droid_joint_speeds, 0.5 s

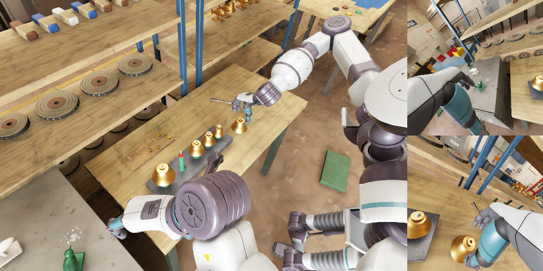R joints 131 74 -122 139 -136 89 -64, 540 -358 94, 0 0 -100, 70 -71 0, 77, tips 22 9 153, 34 106 155, 9 106 155. L joints 106 75 -43 123 75 -102 54, 593 399 437, 0 -1 -100, -97 -24 0, 119, tips 21 14 152, 30 -130 154, 6 -130 154. Torso joints 440. Base. Camera 445 544 992, 20 -61 -77, -94 -34 3

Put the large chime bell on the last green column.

[-0.05, -0.02, -0.01, -0.02, -0.05, -0.02, 0.03, 0.44, 0.000, 0.013, 0.000, 0.000, -0.010, 0.000, 0.000, -0.010, 0.000, 0.00, 0.00, 0.00, 0.00, 0.00, 0.00, 0.00, 0.00, 0.000, 0.000, 0.000, 0.000, 0.000, 0.000, 0.000, 0.000, 0.000, 0.000, 0.000, 0.000, 0.000]
